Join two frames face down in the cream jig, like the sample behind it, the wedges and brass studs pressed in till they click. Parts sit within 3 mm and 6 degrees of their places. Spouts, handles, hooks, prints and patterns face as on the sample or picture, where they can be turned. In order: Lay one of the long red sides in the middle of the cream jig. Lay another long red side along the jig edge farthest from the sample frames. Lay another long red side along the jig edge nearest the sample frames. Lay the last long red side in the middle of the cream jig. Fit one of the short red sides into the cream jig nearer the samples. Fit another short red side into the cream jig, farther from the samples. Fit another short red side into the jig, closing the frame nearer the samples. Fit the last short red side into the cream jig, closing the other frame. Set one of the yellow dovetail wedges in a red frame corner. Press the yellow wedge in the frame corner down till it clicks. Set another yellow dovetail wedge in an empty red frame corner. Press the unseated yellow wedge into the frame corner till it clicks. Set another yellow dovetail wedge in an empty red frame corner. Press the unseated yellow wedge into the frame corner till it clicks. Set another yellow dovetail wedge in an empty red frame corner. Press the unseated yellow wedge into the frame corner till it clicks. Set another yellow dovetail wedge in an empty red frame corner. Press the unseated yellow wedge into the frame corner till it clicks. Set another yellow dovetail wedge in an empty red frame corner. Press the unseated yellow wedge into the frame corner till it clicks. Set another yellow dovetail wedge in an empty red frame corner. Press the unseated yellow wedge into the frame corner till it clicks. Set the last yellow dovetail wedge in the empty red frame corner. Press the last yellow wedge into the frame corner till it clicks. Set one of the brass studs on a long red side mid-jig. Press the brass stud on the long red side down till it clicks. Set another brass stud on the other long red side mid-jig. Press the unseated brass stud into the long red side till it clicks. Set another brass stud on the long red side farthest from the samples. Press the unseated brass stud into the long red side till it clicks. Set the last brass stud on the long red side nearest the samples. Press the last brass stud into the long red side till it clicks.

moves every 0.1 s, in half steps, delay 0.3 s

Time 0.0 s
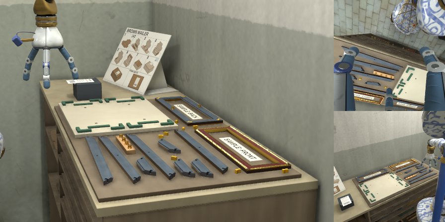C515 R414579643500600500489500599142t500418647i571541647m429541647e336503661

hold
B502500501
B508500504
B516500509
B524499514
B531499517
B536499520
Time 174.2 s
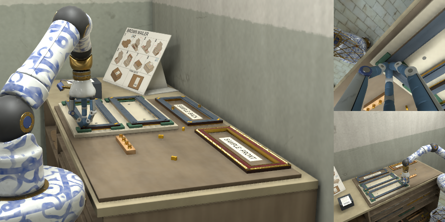C515 R429629701500600500584500555000t500492647i506503647m496502645e435538625

R499496502t500494499i504502498m494504500e505500497
R498486499500500500500t500486500i512508500m486509501
R505482494t500487501i513508501m486509502
R522486480
R545492462
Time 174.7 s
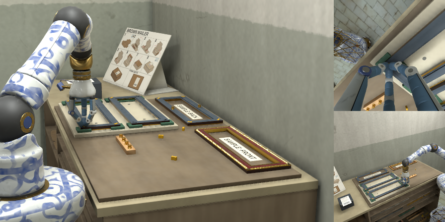C515 R429628701500600499584501555003t500489646i508504645m493503645e436538624

R571496440i502501500m498501500
R591498422500502500500
R603500411
R605500408
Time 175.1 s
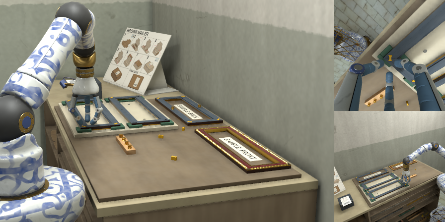C515 R436625695500600500584500555029t500477647i520511647m481511647e440532617

R603500411e540478434
R603500411497502500500
R606500411
R603500411
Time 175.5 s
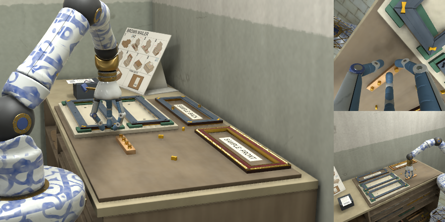C515 R458625676500600501584500554029t500477647i520511647m480511647e449525601

R604500410
R606500411498502499500
R600500414
R591502422500502500500e530508455
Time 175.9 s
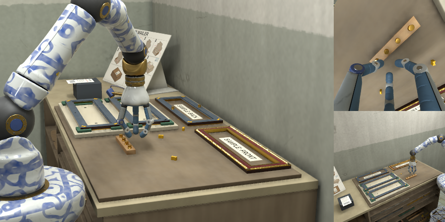C515 R481625656499600500585500553029t500477647i520511647m480511647e455522589

R567512442e530514468
R544522463
R520524483
R505522494
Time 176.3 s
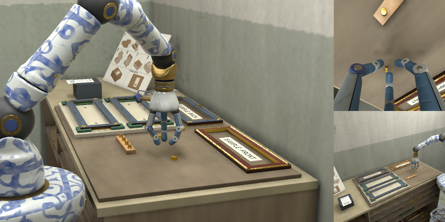C515 R501626638499600501585500552029t500477647i520511647m480511647e461524579

R500514500
hold
hold
hold
